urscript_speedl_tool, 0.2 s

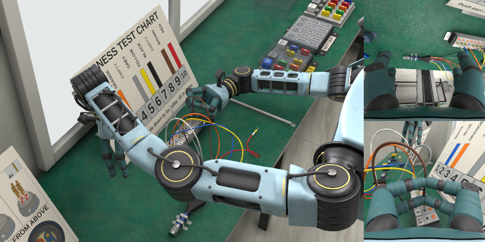R 39 1025 1084, -75 -1 -66, -66 0 75, 0, tips 19 -4 108, 19 6 109, -19 5 108, -19 -6 108. L -115 948 857, 33 94 -4, 33 -8 94, 112, tips 19 66 131, 19 -66 131, -19 -66 131, -19 66 131. Base. Camera 1121, 1 70 71, 100 -1 0

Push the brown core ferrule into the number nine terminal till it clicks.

speedl(in_tool([-0.019, 0.000, 0.000, 0.00, 0.00, 0.00]), a=5) # right
rq_move(255) # right
set_thumb([0.000, 0.000, 0.000]) # right
set_index([0.000, 0.000, 0.000]) # right
set_middle([0.000, 0.000, 0.000]) # right
set_ring([0.000, 0.000, 0.000]) # right
speedl(in_tool([0.000, 0.000, 0.000, 0.00, 0.00, 0.00]), a=5) # left
rq_move(0) # left
set_thumb([0.000, 0.000, 0.000]) # left
set_index([0.000, 0.000, 0.000]) # left
set_middle([0.000, 0.000, 0.000]) # left
set_ring([0.000, 0.000, 0.000]) # left
set_base([0.000, 0.000, 0.00])
